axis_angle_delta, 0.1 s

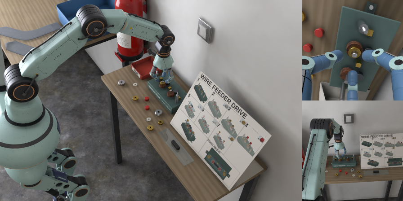R 595 -52 109, 0 -1 -100, 98 -21 0, 36, tips 0 -26 146, 22 13 146, -22 13 146. Base. Camera -75 -1178 1361, 32 60 -73, 88 -47 1

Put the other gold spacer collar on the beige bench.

position: 0.3 0.3 -2.2; rotation: 0.11 -0.42 -0.90 1.5; gripper: 3.6; thumb: 0.0 0.0 0.0; index: 0.1 0.0 0.0; middle: 0.0 0.0 0.0
